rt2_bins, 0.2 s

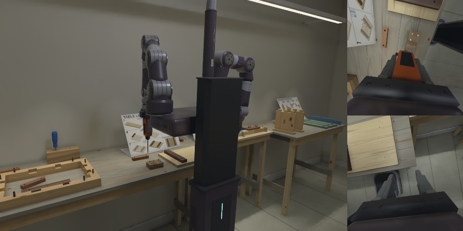R 139 -378 967, 44 1 -90, 0 -100 -1, 55. L 324 111 1052, 1 0 -100, -100 -1 -1, 46. Base. Camera -901 735 1414, 82 -54 -20, -55 -84 2

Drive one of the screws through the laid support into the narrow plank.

0 128 128 128 128 128 128 105 128 128 128 128 128 128 156 115 106 128
